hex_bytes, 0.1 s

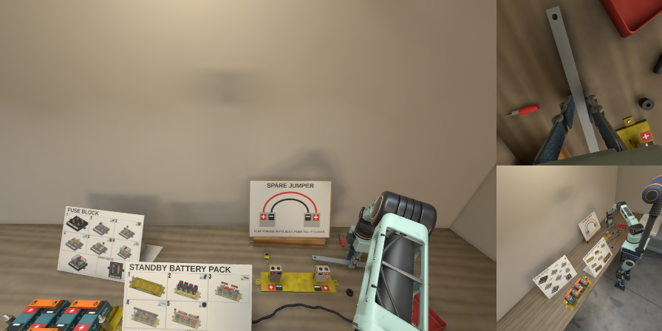R 495 768 514, -1 100 0, -17 0 -99, 23. Base. Camera 797, 0 44 90, 100 0 0

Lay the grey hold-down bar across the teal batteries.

7FA8056E47F97FD7E4E95800800800
